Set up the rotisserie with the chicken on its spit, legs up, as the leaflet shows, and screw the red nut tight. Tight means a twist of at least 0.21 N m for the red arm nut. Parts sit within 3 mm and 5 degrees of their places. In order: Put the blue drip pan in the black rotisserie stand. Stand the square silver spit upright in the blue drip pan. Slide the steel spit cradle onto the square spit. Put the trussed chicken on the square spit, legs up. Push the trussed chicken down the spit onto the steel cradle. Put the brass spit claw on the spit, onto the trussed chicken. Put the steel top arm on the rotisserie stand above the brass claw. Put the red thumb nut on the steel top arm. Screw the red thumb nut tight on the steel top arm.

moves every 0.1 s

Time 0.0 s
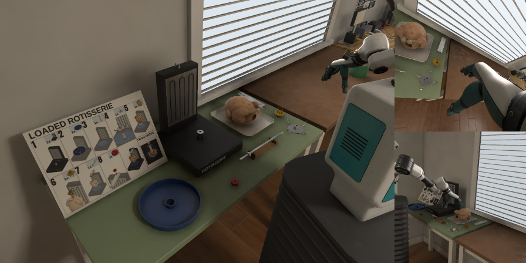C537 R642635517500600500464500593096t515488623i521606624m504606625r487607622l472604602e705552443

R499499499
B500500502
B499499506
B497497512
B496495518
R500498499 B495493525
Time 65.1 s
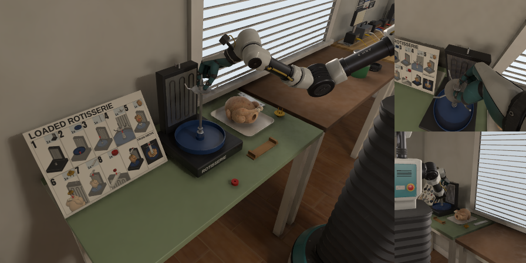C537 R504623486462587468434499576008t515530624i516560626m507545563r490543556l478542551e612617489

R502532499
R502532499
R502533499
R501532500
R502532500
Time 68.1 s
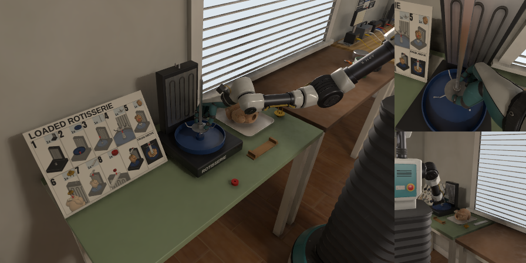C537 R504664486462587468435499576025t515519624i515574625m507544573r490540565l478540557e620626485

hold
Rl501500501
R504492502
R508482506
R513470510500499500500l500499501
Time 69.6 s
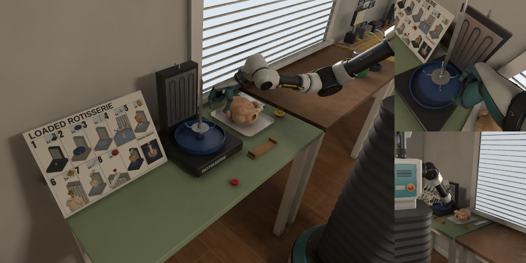C537 R522651495484597483409492540028t515517624i515576625m507543574r490541566l478539560e630626507

R516501502511483496500
R515501503511483496500
R516502503510483495500
R515501503510483495500
R516501503510483496500
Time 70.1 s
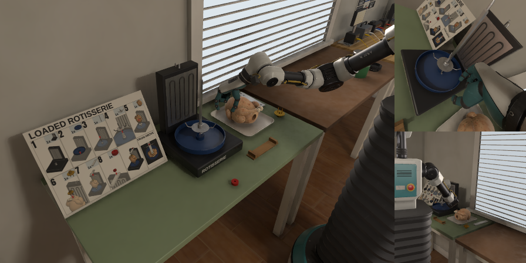C537 R530653497495600498401495510028t515517624i515576625m507543574r490541566l478539560e633625514

R516501502511483496500
R516502502511483496500
R516502502510483496500
R516502503510483496500
R516501503510483495500
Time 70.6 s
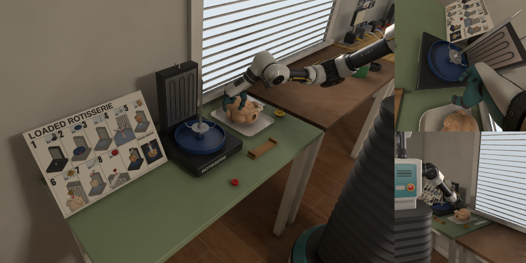C537 R537654500499599516402502480028t515517624i515576625m507543574r490541566l478539560e637623520

R515501503510483495500
R515501503510482496500
R516502503510482496500
R516502504510482496500
R516502503510483495500
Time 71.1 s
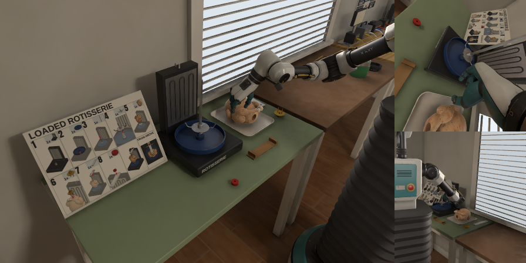C537 R545656503498594533413515452028t515517624i515576625m507543574r490541566l478539560e640620525

R516502503509483495500
R516502503509482495500
R515502504509482496500
R515501504509482496500
R516502503509482495500
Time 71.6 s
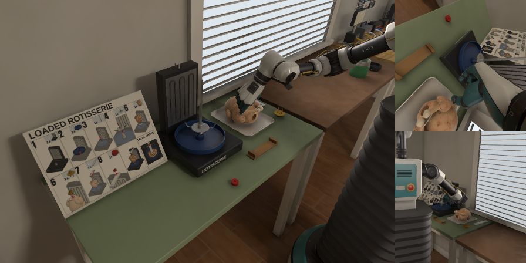C537 R552657505493588547433531432028t515517624i515576625m507543574r490541566l478539560e643617531

R515501503509483495500
R515502504509483495500
R515501504509482496500
R516502504509482495500
R515501504509482495500
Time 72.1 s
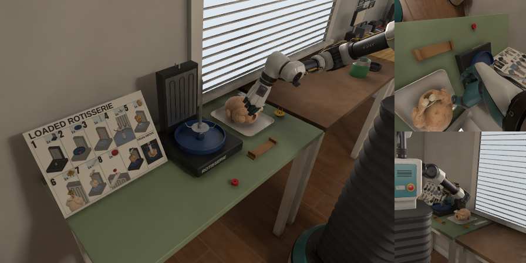C537 R560658508483580557460547421028t515517624i515576625m507543574r490541566l478539560e645613536

R515502504509482495500
R515502504509482495500
R514501504509482495500
R514501505509483494500
R514501505508483494500
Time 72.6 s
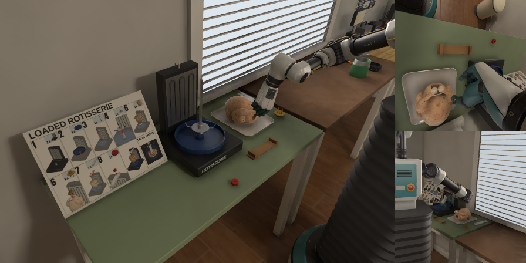C537 R566660511471573562490562422028t515517624i515576625m507543574r490541566l478539560e648609540

R515501505508482494500
R514501505509482494500
R514501505509482494500
R514501505508483494500
R514500505508483494500
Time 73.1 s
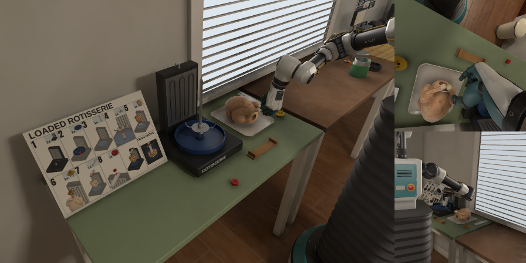C537 R573660514458568561520572433028t515517624i515576625m507543574r490541566l478539560e649603545

R513501505508483494500
R512500504508484494500
R510500504507486495500
R507499503505490496500
R504499501503494497500
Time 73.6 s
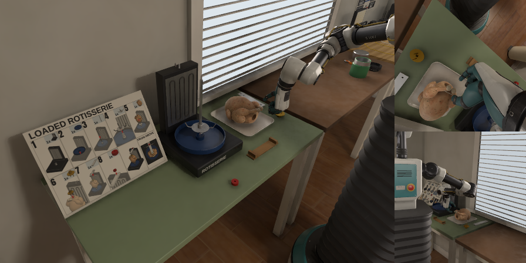C537 R578661517449564557541577451028t515517624i515576625m507543574r490541566l478539560e650597548

R502499500
hold
hold
hold
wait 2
R499500498
